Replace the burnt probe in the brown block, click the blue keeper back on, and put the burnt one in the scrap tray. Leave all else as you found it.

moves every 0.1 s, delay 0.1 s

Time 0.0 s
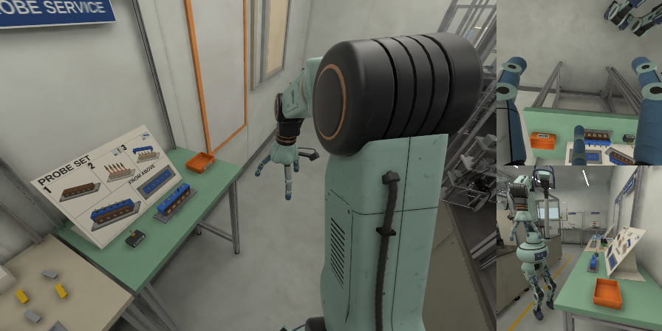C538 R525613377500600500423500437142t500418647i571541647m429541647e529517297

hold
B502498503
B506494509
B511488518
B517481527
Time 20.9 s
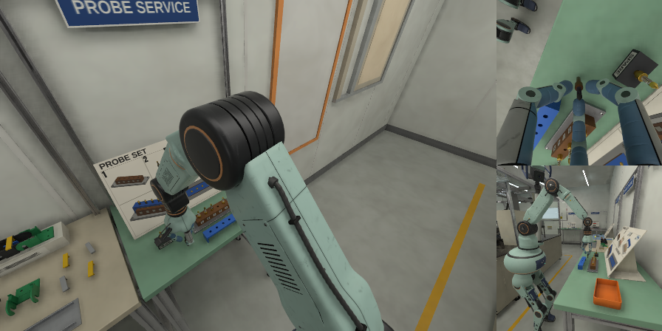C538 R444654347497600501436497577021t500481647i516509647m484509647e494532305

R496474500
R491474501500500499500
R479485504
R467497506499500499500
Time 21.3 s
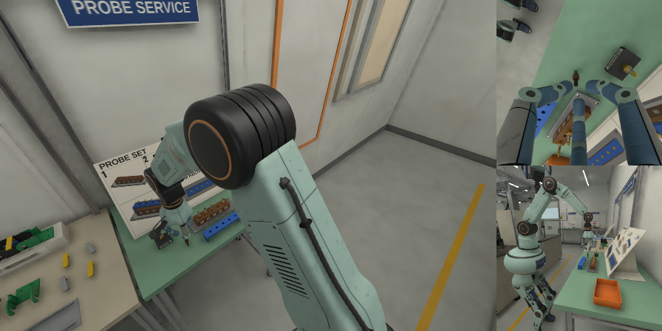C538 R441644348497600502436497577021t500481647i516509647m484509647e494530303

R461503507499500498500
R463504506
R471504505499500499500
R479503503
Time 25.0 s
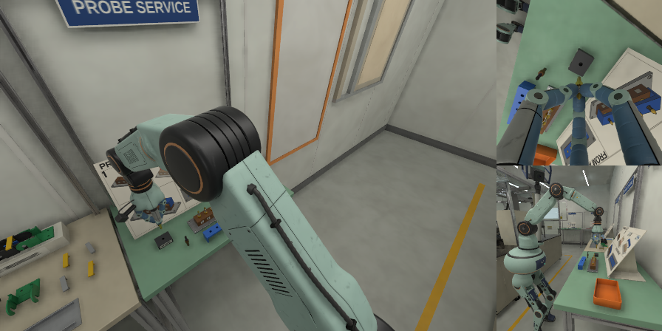C538 R426633355500600500437500577003t500490646i508504645m492504645e489535306

R542497532t500505498
R542500532i493496496m507497496
R542500532t500506497m507496496
R542500532t500505497
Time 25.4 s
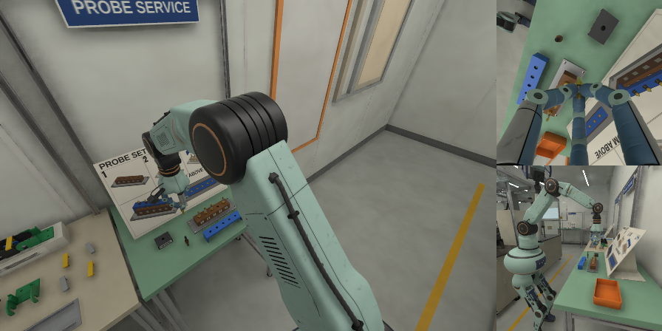C538 R444632369500600500437500577003t500490646i508504646m492504645e498533311

R542500532i494497497m506497497
R540502530t500504498
R533504525t500505498i494497496
R523512517i493496496m507496496
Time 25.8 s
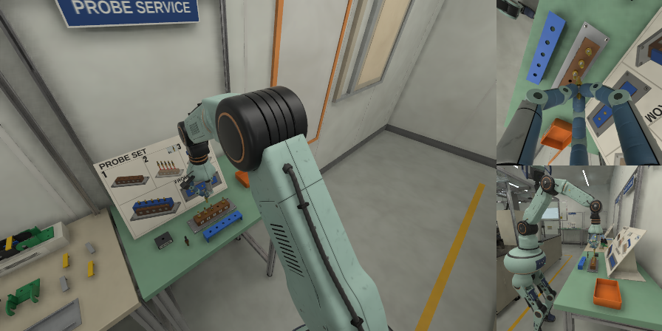C538 R462633382500600499437500577003t500490646i508504646m492504645e504534316

R512523509
R503527503m506496496
R500522500
R500513499
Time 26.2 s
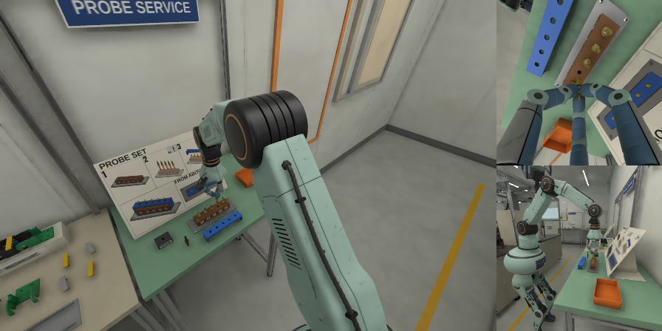C538 R467642386500600499437501577003t500490646i508504645m492504645e504537320

Ri494497497m506497497
R500501500
hold
hold
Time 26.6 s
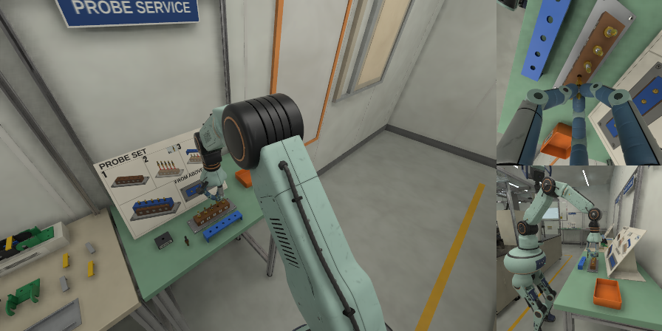C538 R467644386500600500437500577003t500490646i508504645m492504645e503538321

R499502500t500504498
R499503499m505497497
R500504499
R500504500
